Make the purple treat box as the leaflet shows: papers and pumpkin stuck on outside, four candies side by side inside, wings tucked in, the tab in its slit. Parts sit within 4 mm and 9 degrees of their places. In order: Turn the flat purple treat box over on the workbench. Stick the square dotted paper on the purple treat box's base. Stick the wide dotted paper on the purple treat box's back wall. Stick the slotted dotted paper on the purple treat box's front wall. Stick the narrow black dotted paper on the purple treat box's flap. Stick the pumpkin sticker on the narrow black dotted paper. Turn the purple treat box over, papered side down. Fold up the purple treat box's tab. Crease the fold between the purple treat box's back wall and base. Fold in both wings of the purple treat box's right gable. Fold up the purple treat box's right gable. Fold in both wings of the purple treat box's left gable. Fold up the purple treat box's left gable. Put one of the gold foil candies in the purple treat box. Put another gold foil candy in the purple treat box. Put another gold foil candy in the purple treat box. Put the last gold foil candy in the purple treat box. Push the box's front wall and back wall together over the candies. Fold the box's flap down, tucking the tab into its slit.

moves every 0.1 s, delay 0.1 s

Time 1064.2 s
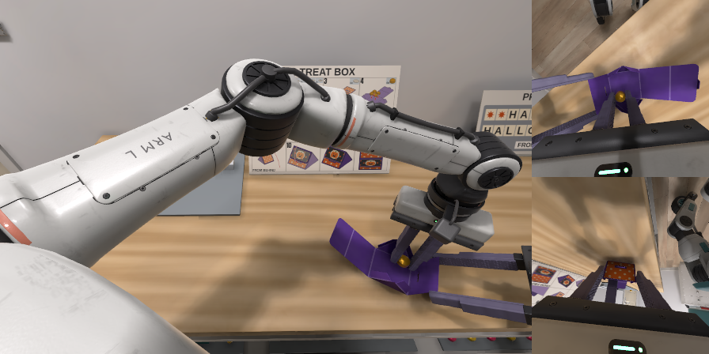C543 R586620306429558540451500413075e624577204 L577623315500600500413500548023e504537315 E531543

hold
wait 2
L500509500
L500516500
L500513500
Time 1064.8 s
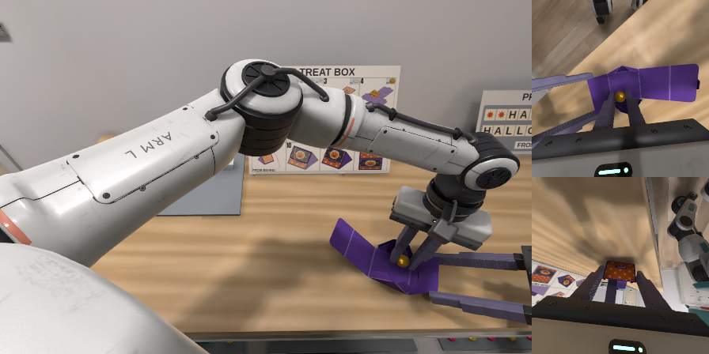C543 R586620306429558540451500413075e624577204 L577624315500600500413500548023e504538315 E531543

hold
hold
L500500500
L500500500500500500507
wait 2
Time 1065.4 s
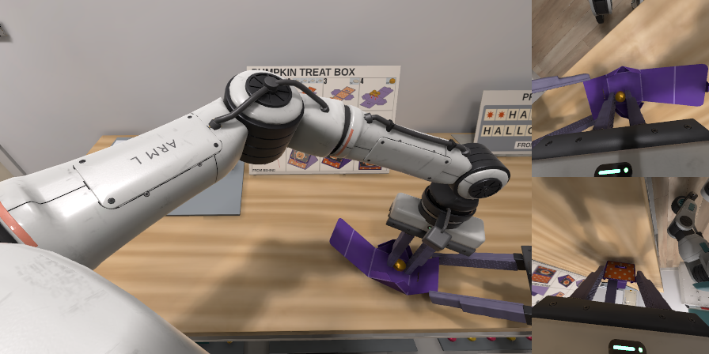C543 R586620306429558540451500413075e624577204 L577628315500600500413500549023e504540315 E531543

hold
L500497500
L500483500
L500468500
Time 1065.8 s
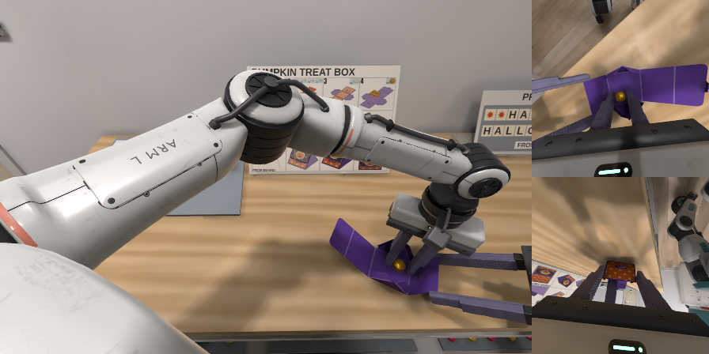C543 R586620306429558540451500413075e624577204 L577627315500600500413500549030e504540315 E531543

L500460500e495476501
L500462500e498477499
L499477500
L499493500
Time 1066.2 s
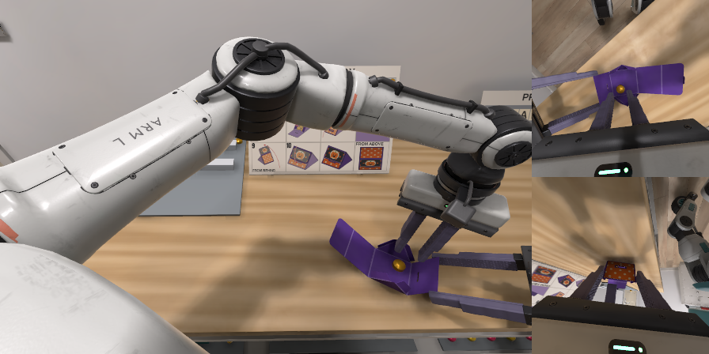C543 R586620306429558540451500413075e624577204 L577611315500600500413500549030e502530316 E531543

L500500500
hold
L497499501500500500506
L482493508
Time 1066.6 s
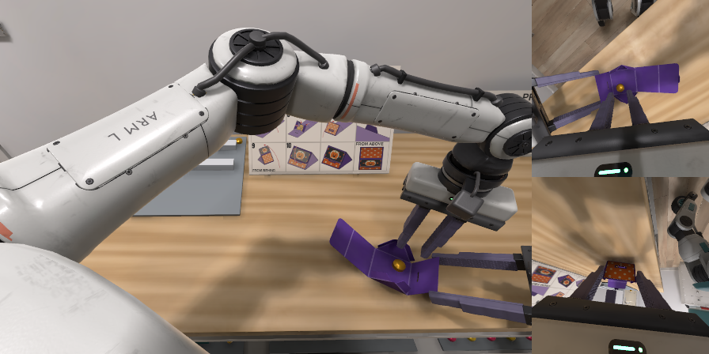C543 R586620306429558540451500413075e624577204 L576610315500600500413500549030e502530316 E531543

L465488516
L454488521e456483525
L450492521
L449495521
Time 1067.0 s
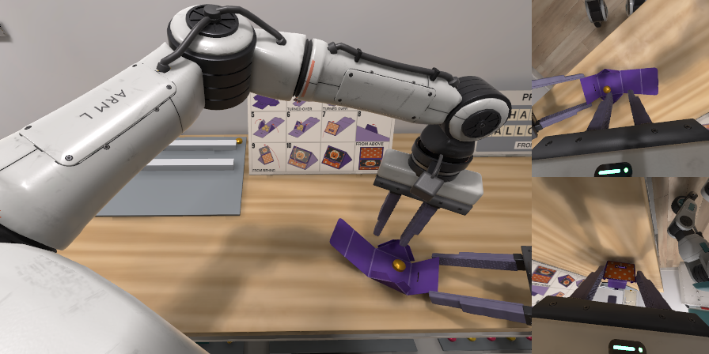C543 R586620306429558540451500413075e624577204 L561606322501600501413500549036e484524326 E531543

L449497520499500501500
L448498518e451494512
L447500516e451493508
L446502514
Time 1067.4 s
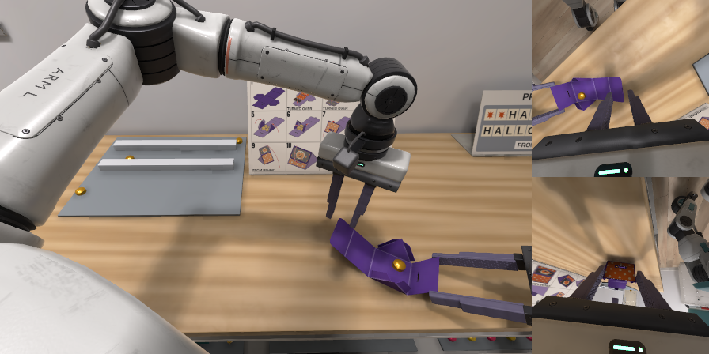C543 R586620306429558540451500413075e624577204 L541604329501600500413501549036e467522331 E531543

L446503513
L446503512
L446503512
L446504512e449503491
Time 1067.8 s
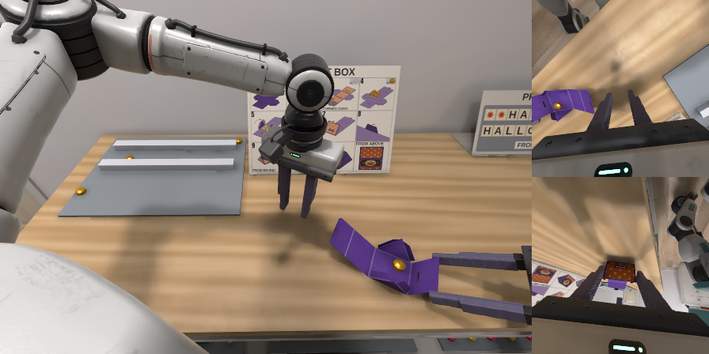C543 R586620306429558540451500413075e624577204 L518605335501600500413501549036e444523332 E531543

L447504512
L447503512
L447503512
L446504512
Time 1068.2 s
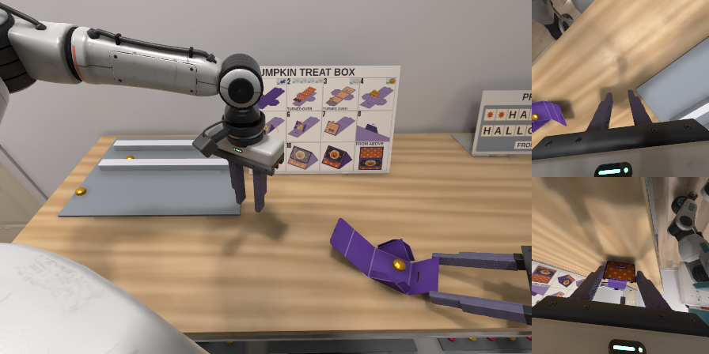C543 R586620306429558540451500413075e624577204 L494607340501600500413501549036e421526327 E531543

L447504512
L447503512
L447503512
L446503513
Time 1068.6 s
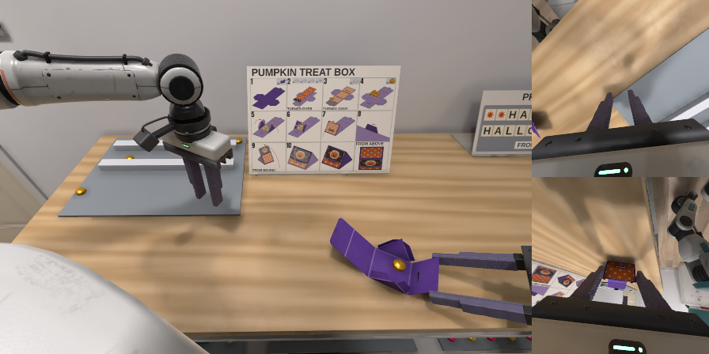C543 R586620306429558540451500413075e624577204 L471608345501600500413501549036e402533316 E531543

L446503512
L447503512
L447504512
L447504513
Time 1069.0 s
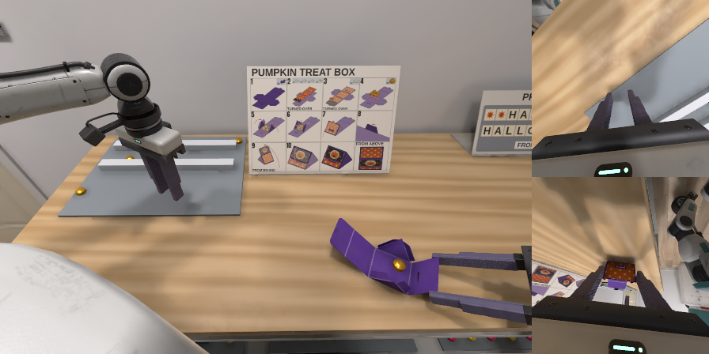C543 R586620306429558540451500413075e624577204 L448610351501600500413501549036e389541303 E531543

L447504512e488515477
L447503512
L447503512
L446503513
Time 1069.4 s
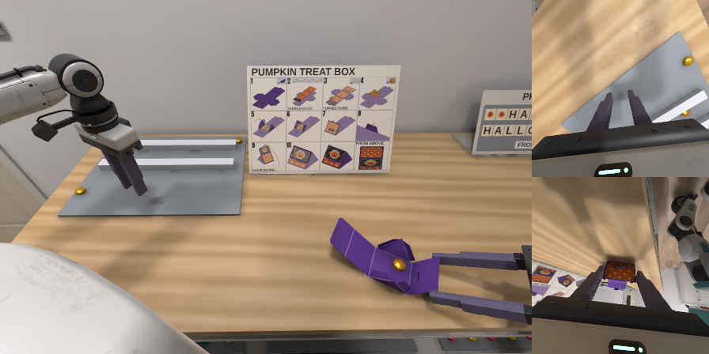C543 R586620306429558540451500413075e624577204 L425611356501600500413501549036e383547293 E531543

L447503513
L447503513e498504494
L447503513e500504499
L447503513
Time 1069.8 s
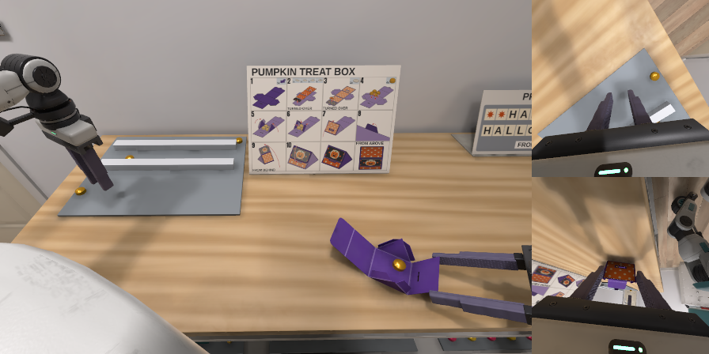C543 R586620306429558540451500413075e624577204 L401612361501600499413501549036e381549289 E531543

L450503512
L469502508
hold
L500499502
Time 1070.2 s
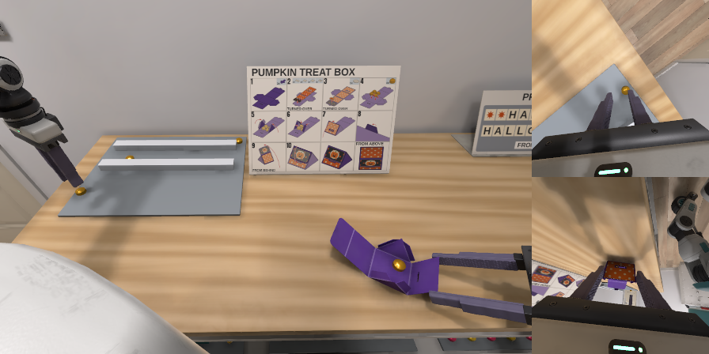C543 R586620306429558540451500413075e624577204 L381614365501600499413501549036e382548290 E531543

hold
hold
hold
hold
L496515504
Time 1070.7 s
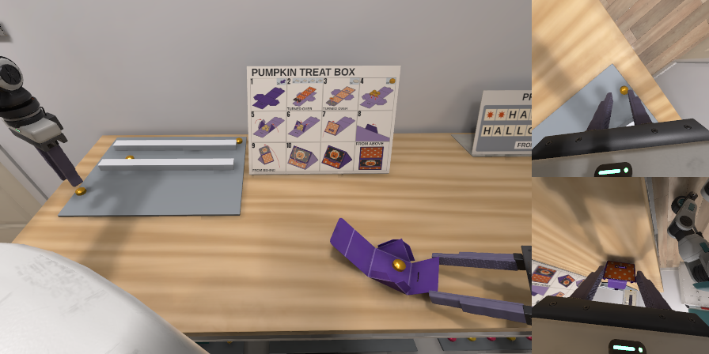C543 R586620306429558540451500413075e624577204 L381614365500600500413500549036e382548290 E531543

L493529507
L494530505
L498523501
L500512499
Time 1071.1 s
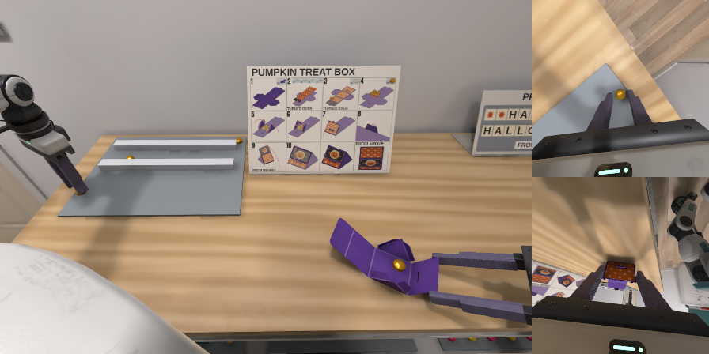C543 R586620306429558540451500413075e624577204 L379624367500600499413500549036e383547293 E531543

L500504500
hold
hold
L500499500500500500497
hold
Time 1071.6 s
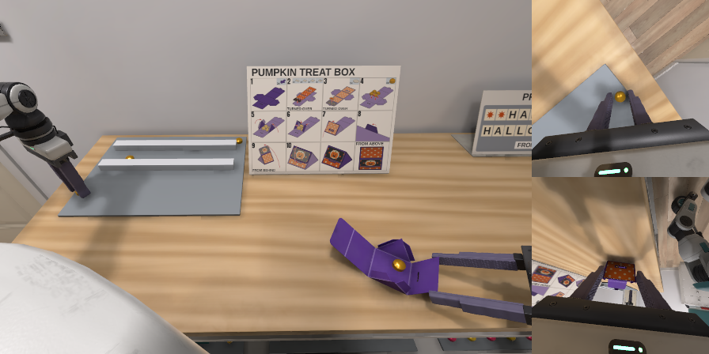C543 R586620306429558540451500413075e624577204 L379627367500600500413500549036e383547293 E531543

L500500500
L500500500500500500497
hold
L500500500500500500497
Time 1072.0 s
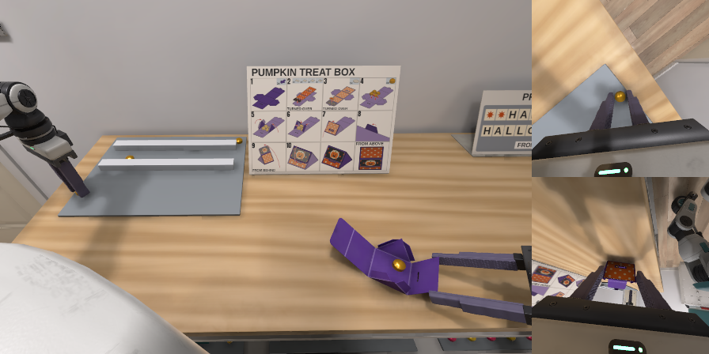C543 R586620306429558540451500413075e624577204 L379626367500600500413500549030e383547293 E531543

hold
L500500500500500500497
hold
L500500500500500500497
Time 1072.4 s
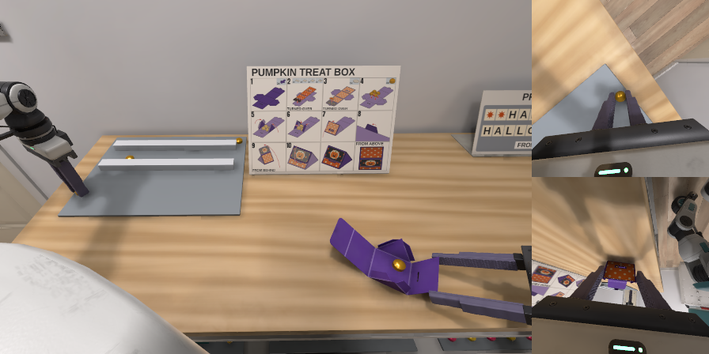C543 R586620306429558540451500413075e624577204 L379626367500600500413500549024e383547293 E531543

hold
L500500500500500500497
hold
L500500500500500500497
L500497500500500500497
L500478500500500500497
L503458500
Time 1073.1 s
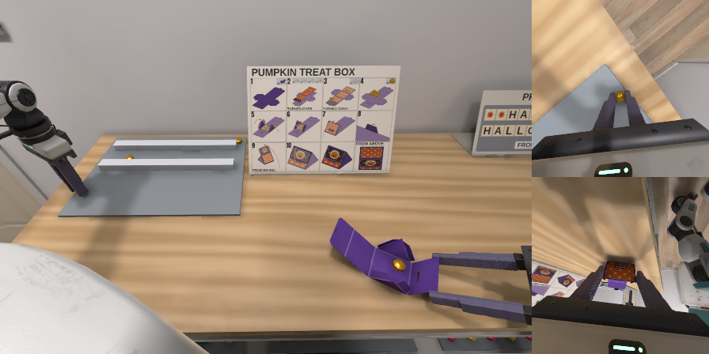C543 R586620306429558540451500413075e624577204 L379625367500600500413500549023e383547293 E531543

L514454497500500500497e498503495
L526462493e498504495
L539478490e499505497
L548492487
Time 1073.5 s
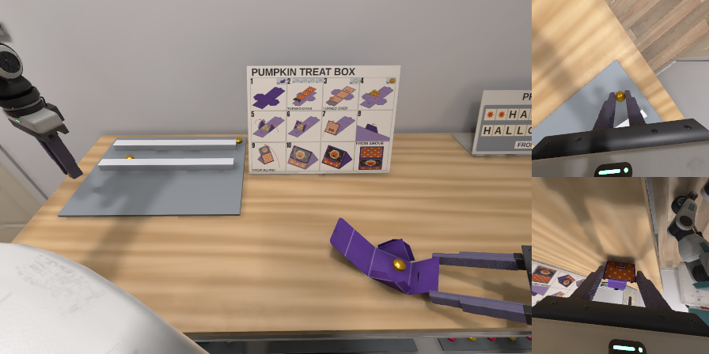C543 R586620306429558540451500413075e624577204 L390607365500600501413500549023e382549290 E531543

L552498487
L552499486
L553499486
L553500486
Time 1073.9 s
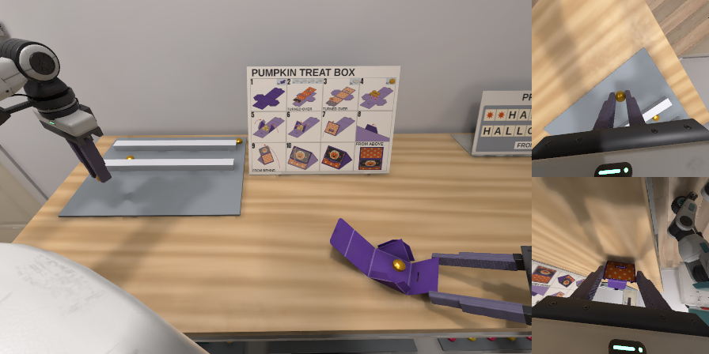C543 R586620306429558540451500413075e624577204 L412606359499600501413499549023e382548291 E531543

L553500486
L553500486
L553499487
L553499487
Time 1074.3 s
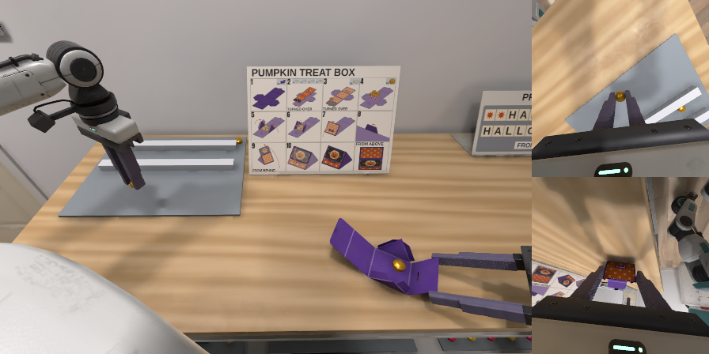C543 R586620306429558540451500413075e624577204 L432606354499600500413499549023e384545295 E531543

L553499486
L553499486
L552499487e523483527
L552500487e527481528
